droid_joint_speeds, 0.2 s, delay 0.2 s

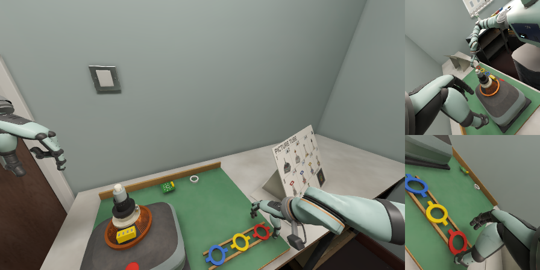R joints 89 87 -79 126 -130 53 -149, 519 -215 825, 0 0 -100, 88 47 0, 62, tips 13 2 105, 20 76 105, 5 77 105. L joints 131 95 -93 87 -69 109 99, 480 312 1087, -17 -5 -98, -26 97 0, 33, tips 13 -8 104, 12 -71 105, 5 -37 62. Torso joints 126. Base. Head -2 7. Camera 248 -3 1263, 91 -4 -41, -4 -100 1

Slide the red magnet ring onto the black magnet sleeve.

[-0.15, -0.08, -0.03, -0.05, -0.15, -0.11, 0.11, 0.29, -0.001, 0.012, 0.000, 0.000, -0.021, 0.000, 0.000, -0.021, 0.000, 0.00, 0.00, 0.00, 0.00, 0.00, 0.00, 0.00, 0.58, 0.000, 0.000, 0.000, 0.000, 0.000, 0.000, 0.000, 0.000, 0.000, 0.000, 0.000, 0.000, 0.00, 0.00, 0.00]
